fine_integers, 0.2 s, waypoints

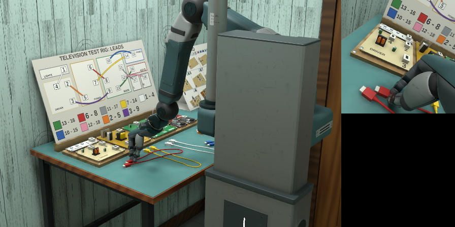R -23 537 15, -24 5 -97, 21 98 0, 0, tips 14 39 125, 17 53 126, 6 44 70. Base. Camera -1162 -565 698, 74 60 -31, 63 -77 0
-2276,53662,1514,-3027,-28814,-332,0,1441,3899,12468,1718,5342,12624,644,4354,7005,0,0,0

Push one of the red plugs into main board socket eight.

-2113,53642,1133,-5398,-26805,-1120,0,1526,4621,12282,1803,4594,12435,643,4351,6833,-18,0,-2
